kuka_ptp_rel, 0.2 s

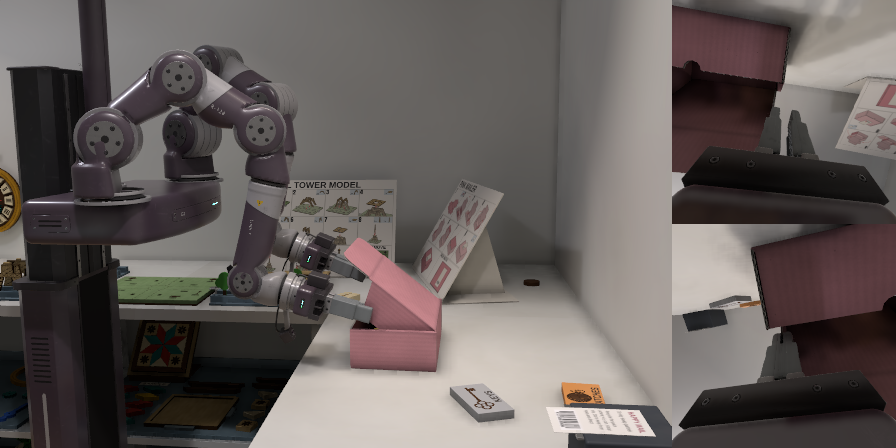R joints -20 51 60 82 19 -88 4, 492 -108 861, 97 1 -25, -1 100 -1, 2. L joints -20 29 78 85 19 -81 2, 448 126 884, 93 1 -37, 1 100 4, 14. Torso joints 758. Base. Camera 680 -1350 1208, -19 97 -15, 98 19 -2

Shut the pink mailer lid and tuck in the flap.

R: PTP_REL {A1 0.09, A2 0.01, A3 -0.03, A4 0.02, A5 -0.09, A6 0.01, A7 0.00}
R: GRIP(3.0)
L: PTP_REL {A1 5.07, A2 -11.11, A3 -5.11, A4 12.72, A5 -4.18, A6 12.56, A7 -4.90}
L: GRIP(53.4)
